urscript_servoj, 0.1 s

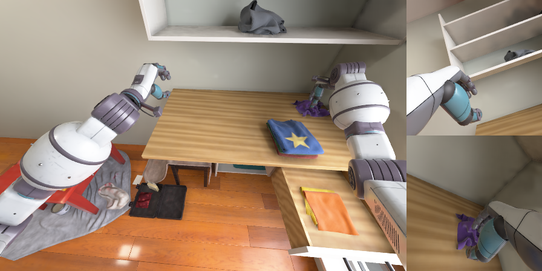R joints 82 37 -10 60 20 -72 13, 935 -652 912, 5 -8 -100, 89 -44 8, 50, tips 21 23 153, 30 93 155, 6 93 155. L joints 63 47 -32 132 0 -55 66, 752 149 1101, 76 -28 -58, -62 -5 -78, 40, tips 21 -27 153, 30 -88 155, 6 -89 154. Torso joints 401. Base. Head 0 46. Camera 228 0 1353, 69 0 -72, 0 -100 0
servoj([1.4248, 0.6539, -0.1725, 1.0432, 0.3544, -1.2522, 0.2352]) # right
rq_move(147) # right
set_thumb([0.021, 0.023, 0.153]) # right
set_index([0.030, 0.093, 0.155]) # right
set_middle([0.006, 0.093, 0.155]) # right
servoj([1.1041, 0.8260, -0.5639, 2.3015, 0.0025, -0.9520, 1.1592]) # left
rq_move(168) # left
set_thumb([0.021, -0.027, 0.153]) # left
set_index([0.030, -0.088, 0.155]) # left
set_middle([0.006, -0.089, 0.154]) # left
set_torso([0.401])
set_base([0.000, 0.000, 0.0000])
set_head([-0.0005, 0.8042])

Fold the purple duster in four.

servoj([1.4469, 0.6583, -0.1727, 0.9787, 0.4412, -1.2043, 0.0872]) # right
rq_move(148) # right
set_middle([0.006, 0.094, 0.155]) # right
set_thumb([0.021, -0.028, 0.153]) # left
set_middle([0.006, -0.088, 0.155]) # left
set_base([0.000, 0.000, 0.0001])
set_head([0.0008, 0.8040])
